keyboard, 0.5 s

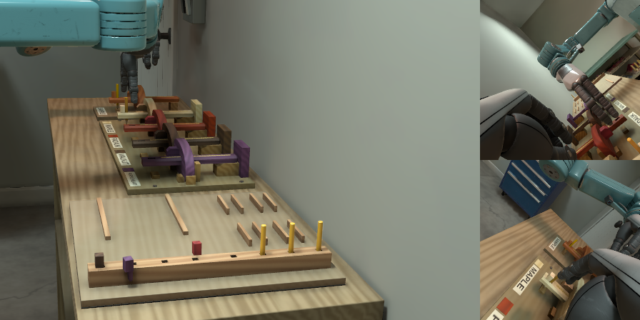R -233 308 1547, -1 100 4, -28 -4 96, 96, tips 16 -12 123, 24 102 126, 6 106 126. L -211 260 1699, 19 85 -49, -31 53 79, 5, tips 16 -37 125, 21 -56 125, 4 -57 125. Base. Camera 424, 1 28 96, 100 -4 0

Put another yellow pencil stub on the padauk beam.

R> r3 x37 thumb 0 26 1 index -1 -20 1 middle 0 -21 0
